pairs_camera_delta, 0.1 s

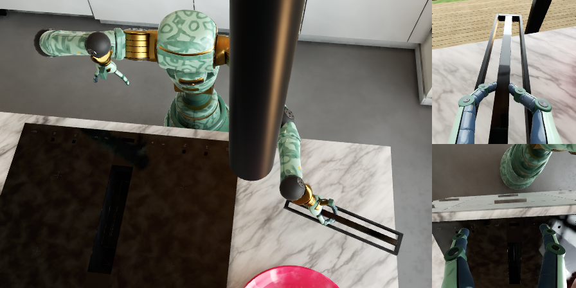R -312 -187 1469, 2 46 89, 99 9 -7, 83, tips 0 -50 96, 0 49 97. L 329 205 1376, 74 51 43, -37 85 -37, 9, tips 0 9 94, 0 -11 96. Camera 1397, -2 -46 -89

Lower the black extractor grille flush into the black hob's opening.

R: position x=+0 y=+0 z=+0 rotation rx=-0.1 ry=+0.0 rz=+0.0 | L: position x=-15 y=-3 z=-7 rotation rx=+0.1 ry=+0.6 rz=+1.1 grip=-9 thumb thumb_x=+0 thumb_y=-30 thumb_z=-26 index index_x=+0 index_y=+38 index_z=-51
